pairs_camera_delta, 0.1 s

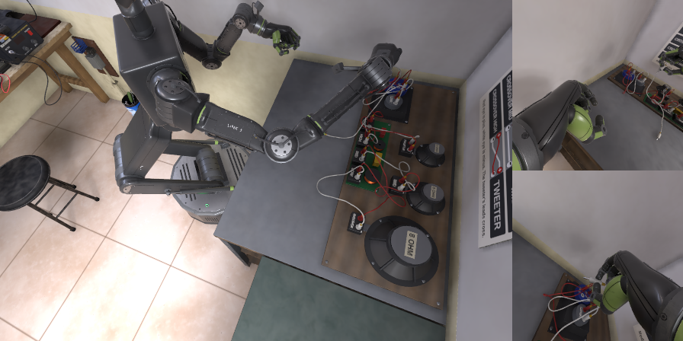R 397 -331 821, 43 9 90, 27 -96 -3, 0, tips 18 35 106, 19 55 108, 6 45 63, -10 42 56, -22 42 51. L 138 -452 975, 48 86 19, -83 52 -21, 10, tips 17 -29 107, 18 -65 108, 6 -43 74, -10 -40 66, -22 -39 59. Base. Camera 807, -9 -46 -88

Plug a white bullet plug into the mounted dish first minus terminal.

R: position x=+38 y=-16 z=-2 rotation rx=-7.1 ry=+12.9 rz=-8.5 thumb thumb_x=+1 thumb_y=+8 thumb_z=-4 index index_x=+2 index_y=-9 index_z=-5 middle middle_x=+0 middle_y=+0 middle_z=+0 ring ring_x=+0 ring_y=+1 ring_z=-1 little little_x=+0 little_y=+0 little_z=+0 | L: position x=+0 y=+0 z=+0 rotation rx=-0.1 ry=+0.0 rz=+0.0 thumb thumb_x=+0 thumb_y=+0 thumb_z=+0 index index_x=+0 index_y=+0 index_z=+0 middle middle_x=+0 middle_y=-1 middle_z=+0 ring ring_x=+0 ring_y=+0 ring_z=+0 little little_x=+0 little_y=+0 little_z=+0
